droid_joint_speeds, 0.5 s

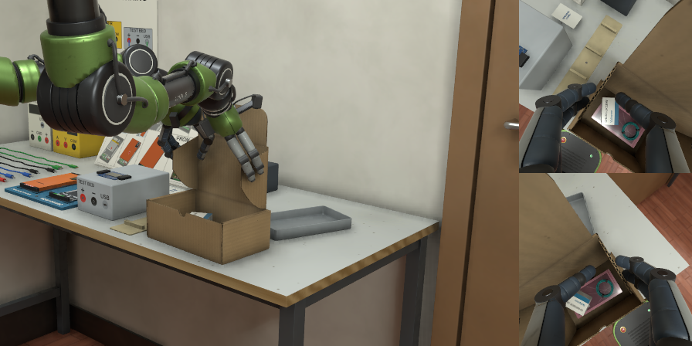R joints -16 3 93 13 -47 123, 606 -99 174, 44 -23 -87, -53 -85 -5, 31, tips 0 -22 145, 12 22 147, -12 30 147. L joints -17 5 91 18 -48 117, 614 75 174, 46 18 -87, 44 -90 5, 30, tips 0 22 146, 12 -21 146, -12 -30 147. Torso joints 755. Base. Camera -443 -980 494, 75 61 -24, 64 -77 3

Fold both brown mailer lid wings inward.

[0.16, -0.05, 0.03, 0.57, -0.10, -0.59, 0.83, 0.000, 0.015, 0.000, 0.000, 0.001, -0.001, 0.000, 0.000, 0.000, 0.16, -0.04, 0.02, 0.56, -0.12, -0.57, 0.85, 0.000, -0.015, 0.000, 0.000, 0.001, -0.001, 0.000, 0.000, 0.000, 0.000, 0.000, 0.000, 0.000]
